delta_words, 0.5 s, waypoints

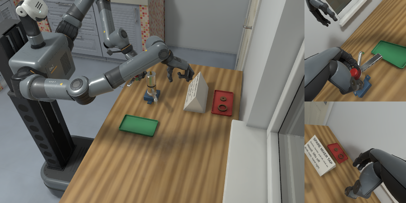R 95 784 957, 2 100 -3, 99 -1 12, 60, tips 17 8 123, 27 85 124, 6 85 125, -13 40 67. L -117 886 1113, 0 100 -1, -83 0 56, 31, tips 17 -21 123, 26 -70 125, 6 -69 124, -14 -42 56. Base. Camera 1077, -3 70 72, 100 4 0

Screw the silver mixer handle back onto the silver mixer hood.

R near 1 tipaway 0 close 1t500499500i500500500m500500500r500500499 L right 73 up 34 away 31 tipaway 1 ccw 21 close 15t503472492i499515496m500513495r500500500 B500500500
